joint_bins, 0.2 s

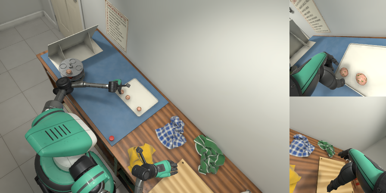R joints 106 98 -49 134 -102 98 -127, 379 -388 303, 21 -11 -97, 88 -41 24, 96, tips 15 -12 123, 21 106 124, 4 106 125, -13 107 122, -28 104 102. L joints 79 50 -63 105 41 -98 98, 592 239 82, 16 -14 -98, -63 -77 0, 33, tips 15 -14 124, 15 -80 126, 6 -44 74, -10 -41 66, -21 -39 59. Torso joints 205. Base. Camera 67 -382 1354, 42 31 -85, 74 -66 13

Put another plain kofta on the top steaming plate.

128 128 128 128 128 128 128 255 128 128 128 128 128 128 128 128 128 128 128 128 128 128 128 129 124 127 124 127 128 126 88 128 128 128 128 128 128 128 128 128 128 128 128 128 128 128 128 128 128 128
